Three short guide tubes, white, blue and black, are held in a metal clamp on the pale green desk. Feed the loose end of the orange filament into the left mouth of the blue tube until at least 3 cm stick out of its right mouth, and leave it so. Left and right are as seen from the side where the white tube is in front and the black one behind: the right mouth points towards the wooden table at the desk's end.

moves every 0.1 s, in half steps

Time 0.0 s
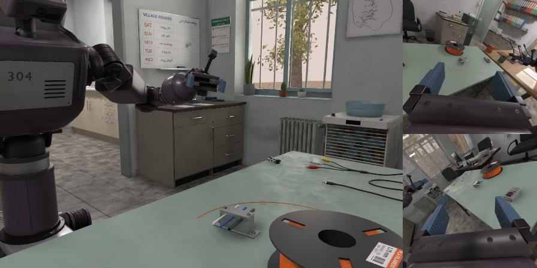C511 R399522366598506519516532407094e268529370 L505505495516506402403483483094e437526599

L500500500500500500460
L500504489504504499460
L499512470507510495460
L501520448512516493500
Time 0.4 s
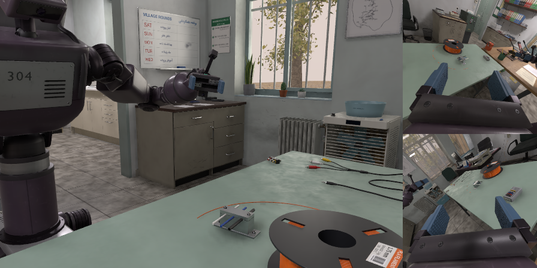C511 R399522366598506518516532407094e268529370 L505507491512509401402486487076e440526598

L501528431518522491467
L499530421524526489500
L499534415524528489500
L501534414523530487500
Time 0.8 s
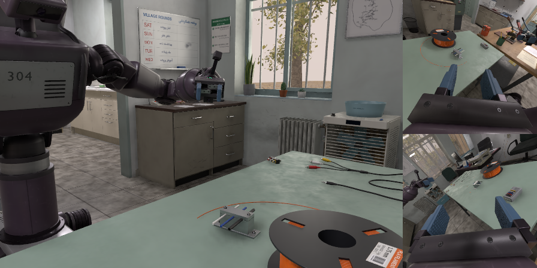C511 R399522366598506518516532407094e268528370 L505514474494524403400494504050e460518593

L501536414525530486500
L500536412525530486500
L498534413525530488500e607422427
L500530423522526489500e592422426
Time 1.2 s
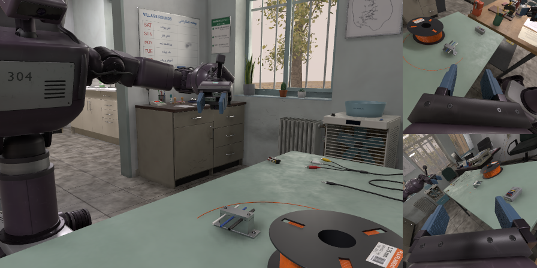C511 R399522366598506518515532407094e268528370 L505521456477543413403501526050e483505580

L502524437518520491500e568446433
L500520449514518492500
L500520451514518492500e545510440
L503526445516518492500e544544430
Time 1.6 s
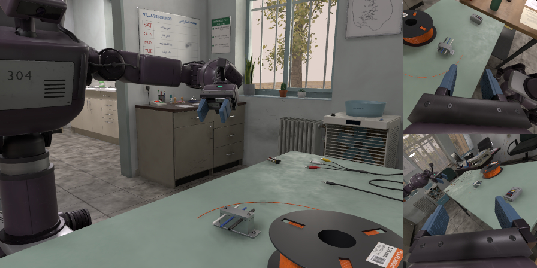C511 R399522366598506518515532407094e268529370 L505526445469554422408502539050e496499566

L503524441516520492500e539566423
L502524437517522489500e535576407
L500528429521524488500e537564389
L501534420524526489500
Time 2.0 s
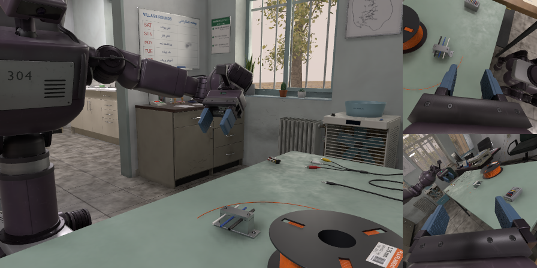C511 R399522366598506518515532407094e268528370 L506532430461566436416503554050e504514547

L503530424522526489500
L502524437517522489500
L501518452513516491500
L500514468510512494500
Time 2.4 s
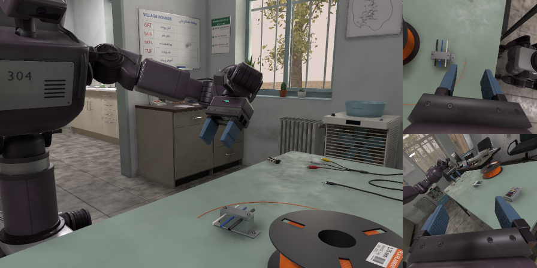C511 R399522366598506518516532407094e268528370 L507536419457575450424501565050e510517526

L501506485
L500500496
hold
hold
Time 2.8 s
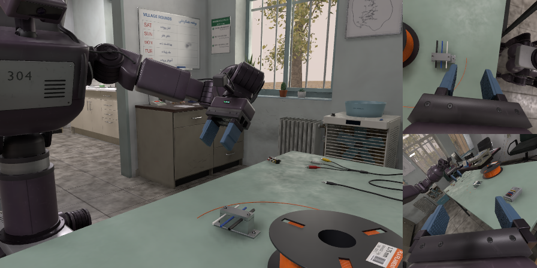C511 R399522366598506518516532407094e268529370 L507537417457577453426500567050e510517523

hold
hold
L501500502
L501502502
hold
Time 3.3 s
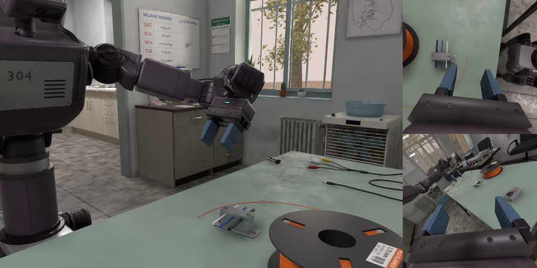C511 R399522366598506518516532407094e268529370 L507537417457577452426500567050e510517523

hold
hold
L499512498505500496474
L499526496509502490500
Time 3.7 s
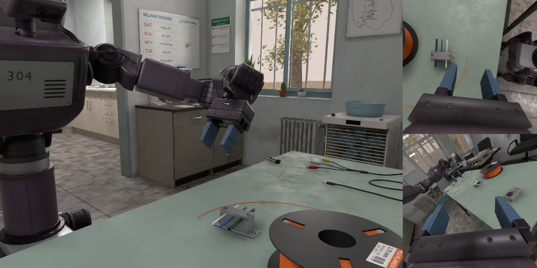C511 R399522366598506518516532407094e268529370 L507539417459579454426500567050e510517523

L495542493515504483500
L495550491520504479500
L495556491523506476500
L495560491523506476500
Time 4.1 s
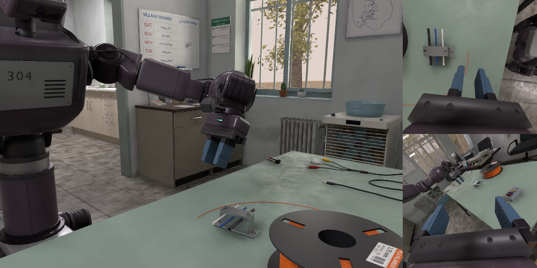C511 R399522366598506518516532407094e268528370 L506550415470590468429501570024e511517517

L495560493523506476500
L495560493524506474500
L496560495524504474500
L496560495523504476500
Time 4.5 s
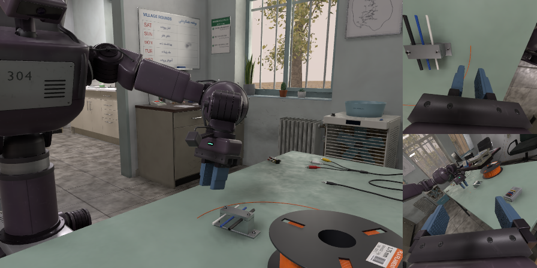C511 R399522366598506518516532407094e268528370 L505561414483597483431501573024e511518509

L499556498521504477500
L501548497520506479500
L500536500515504483500
L501528502510502487500
